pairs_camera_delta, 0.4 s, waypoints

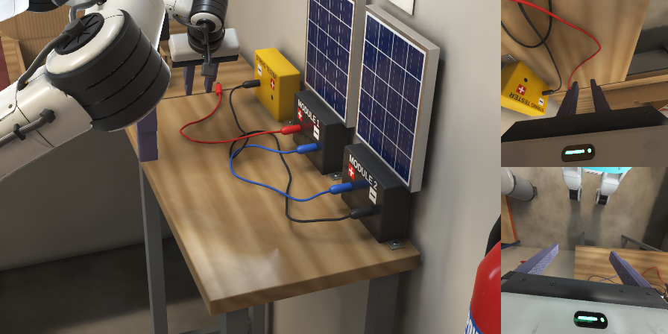R -148 -54 1034, -1 86 51, -27 -49 83, 128. L -108 -166 1612, -13 43 89, -97 14 -21, 30. Camera 767, 1 -86 -51

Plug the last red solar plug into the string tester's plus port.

R: position x=+0 y=+0 z=+0 | L: position x=+9 y=-56 z=+127 rotation rx=+11.9 ry=+9.8 rz=+8.7
